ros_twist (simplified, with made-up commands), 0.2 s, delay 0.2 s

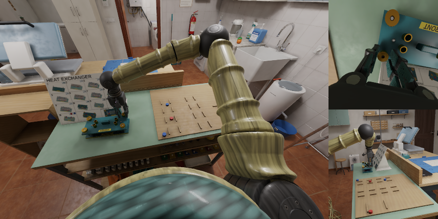R 654 63 88, 0 -1 -100, 26 97 -1, 31. Base. Head -19 46. Camera 127 -27 597, 66 -23 -72, -33 -94 0

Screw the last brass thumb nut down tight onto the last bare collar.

twist: {linear: {x: 0.001, y: -0.003, z: 0.001}, angular: {x: 0.01, y: 0.02, z: 2.00}}
gripper: {position: 0.031}
cmd_vel: {linear: {x: 0.000, y: 0.000}, angular: {z: 0.00}}
head: {pan: 0.00, tilt: 0.00}
